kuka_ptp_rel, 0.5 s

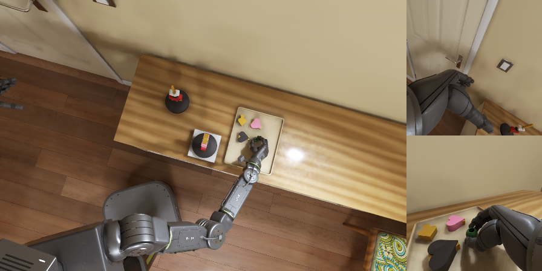R joints -29 35 36 60 -41 8 138, 266 -711 27, 72 -3 -70, 14 -97 19, 18, tips 14 24 104, 20 55 105, 5 56 105, -8 34 50, -18 33 45. L joints 77 41 -54 106 72 -64 96, 564 37 490, 2 -85 -53, -97 -15 20, 81, tips 13 10 103, 18 -89 104, 3 -89 105, -11 -90 102, -24 -88 86. Torso joints 811. Base. Camera 192 -432 1357, 12 -4 -99, -27 -96 1

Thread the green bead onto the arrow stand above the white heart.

R: PTP_REL {A1 -17.78, A2 -7.07, A3 -7.09, A4 36.21, A5 -3.21, A6 -37.44, A7 -3.39}
R: GRIP(3.1)
R: SET_thumb({thumb_x -0.1, thumb_y 5.0, thumb_z -2.0})
R: SET_index({index_x -0.7, index_y -1.7, index_z -0.4})
R: SET_middle({middle_x 0.1, middle_y -1.9, middle_z -0.8})
R: SET_ring({ring_x -0.4, ring_y 1.3, ring_z -2.5})
R: SET_little({little_x -0.3, little_y 1.2, little_z -1.0})
L: PTP_REL {A1 -0.12, A2 -0.07, A3 -0.08, A4 -0.13, A5 -0.08, A6 0.13, A7 -0.09}
SET_torso({t1 1.0})
